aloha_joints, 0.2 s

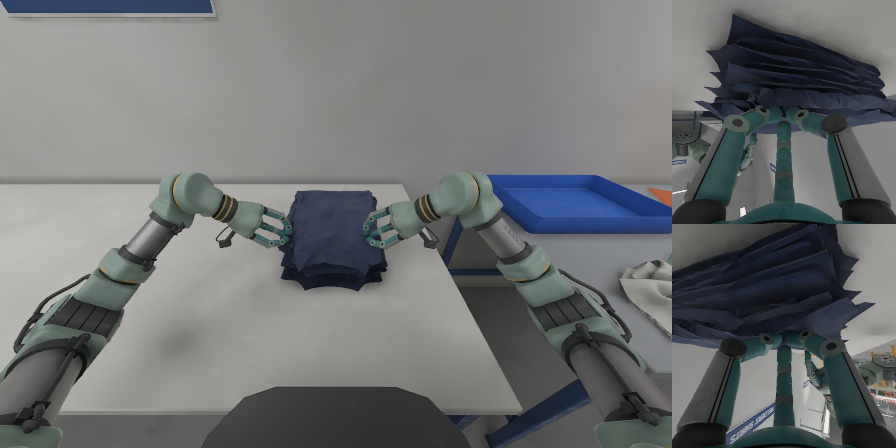R joints 61 34 -38 102 -132 97 75, 576 -92 127, 33 64 -69, -68 67 29, 8, tips 0 -12 147, 11 6 146, -10 6 147. L joints 60 38 -37 98 -126 96 67, 587 141 119, 32 -65 -69, 69 66 -30, 8, tips 0 12 147, 10 -6 147, -10 -6 147. Torso joints 264. Base. Head 0 36. Camera 114 0 496, 81 0 -59, 0 -100 0
[1.044, 0.668, -0.639, 1.709, -2.200, 1.678, 1.162, 0.05, 0.000, 0.012, 0.147, 0.010, -0.006, 0.147, -0.010, -0.006, 0.147, 1.064, 0.588, -0.670, 1.789, -2.296, 1.695, 1.300, 0.06, 0.000, -0.012, 0.147, 0.011, 0.006, 0.146, -0.010, 0.006, 0.147, 0.264, 0.000, 0.000, 0.000, 0.001, 0.622]

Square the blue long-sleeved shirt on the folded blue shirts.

[1.035, 0.668, -0.638, 1.708, -2.200, 1.670, 1.159, 0.05, 0.000, 0.012, 0.147, 0.010, -0.006, 0.147, -0.010, -0.006, 0.147, 1.055, 0.588, -0.671, 1.788, -2.298, 1.687, 1.298, 0.06, 0.000, -0.012, 0.146, 0.011, 0.006, 0.147, -0.010, 0.006, 0.147, 0.264, 0.000, 0.000, 0.000, 0.002, 0.622]
